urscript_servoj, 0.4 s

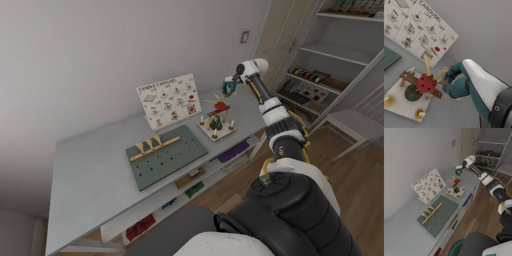R joints 32 64 77 64 -72 -10, 498 -625 269, 8 -2 -100, 100 -5 8, 7, tips 15 36 124, 24 58 124, 6 58 125, -10 43 55, -22 42 50. Torso joints 361. Base. Head -36 45. Camera 71 -54 683, 56 -41 -72, -59 -81 1
servoj([0.5513, 1.1104, 1.3400, 1.1159, -1.2642, -0.1795])
rq_move(237)
set_thumb([0.015, 0.036, 0.124])
set_index([0.024, 0.058, 0.124])
set_middle([0.006, 0.058, 0.125])
set_ring([-0.010, 0.043, 0.055])
set_little([-0.022, 0.042, 0.050])
set_torso([0.361])
set_base([0.000, 0.000, 0.0000])
set_head([-0.6259, 0.7787])

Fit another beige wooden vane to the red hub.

servoj([0.5454, 1.0918, 1.2952, 1.1238, -1.2472, -0.2280])
rq_move(255)
set_thumb([0.016, 0.052, 0.117])
set_index([0.022, 0.050, 0.121])
set_middle([0.005, 0.049, 0.120])
set_base([0.000, 0.000, -0.0001])
